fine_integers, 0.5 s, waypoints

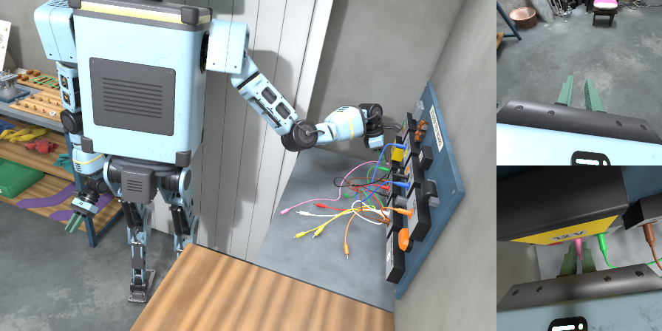R 101 -862 904, -12 -51 -85, -97 23 0, 10. L -120 326 504, -80 26 -55, 42 89 -20, 22. Base. Camera -1047 -377 1598, 82 2 -58, 10 -99 11
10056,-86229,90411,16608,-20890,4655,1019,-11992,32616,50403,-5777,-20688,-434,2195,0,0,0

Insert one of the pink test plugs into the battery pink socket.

9825,-87179,90186,16624,-20712,4738,33,-11983,32594,50419,-5777,-20688,-436,2195,-10,18,1
